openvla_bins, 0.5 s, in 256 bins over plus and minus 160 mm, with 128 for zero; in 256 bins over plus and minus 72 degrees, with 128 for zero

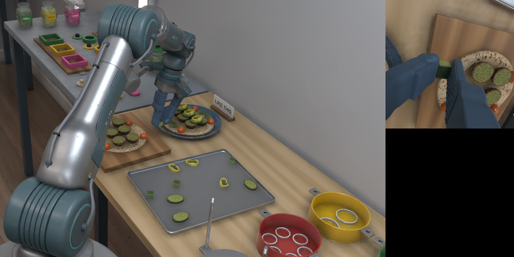R -106 -22 1524, -27 88 40, -81 2 -59, 15. Base. Camera 868, 9 -85 -52

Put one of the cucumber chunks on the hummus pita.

89 126 147 128 127 127 35 128 128 128
